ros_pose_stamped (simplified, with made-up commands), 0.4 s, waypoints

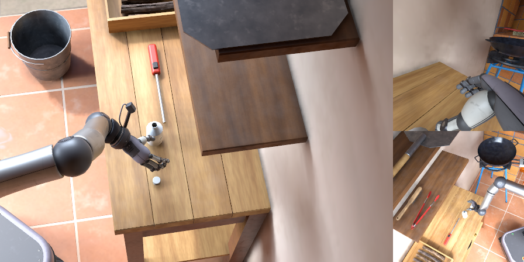R 526 -399 92, 63 -30 -72, -43 -90 0, 67, tips 13 0 104, 17 80 105, 3 79 105, -10 80 102. Camera -60 -825 1789, 37 20 -91, 58 -81 6
pose: {position: {x: 0.5256, y: -0.3990, z: 0.0916}, orientation: {x: 0.904, y: -0.203, z: 0.368, w: 0.082}}
gripper: {position: 0.0671}
thumb: {thumb_x: 0.0127, thumb_y: -0.0004, thumb_z: 0.1044}
index: {index_x: 0.0173, index_y: 0.0797, index_z: 0.1055}
middle: {middle_x: 0.0034, middle_y: 0.0790, middle_z: 0.1054}
ring: {ring_x: -0.0104, ring_y: 0.0796, ring_z: 0.1022}

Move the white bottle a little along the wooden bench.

pose: {position: {x: 0.5203, y: -0.3445, z: 0.1243}, orientation: {x: 0.913, y: -0.161, z: 0.370, w: 0.064}}
gripper: {position: 0.0792}
thumb: {thumb_x: 0.0127, thumb_y: -0.0067, thumb_z: 0.1044}
index: {index_x: 0.0173, index_y: 0.0852, index_z: 0.1055}
middle: {middle_x: 0.0034, middle_y: 0.0853, middle_z: 0.1054}
ring: {ring_x: -0.0104, ring_y: 0.0863, ring_z: 0.1022}
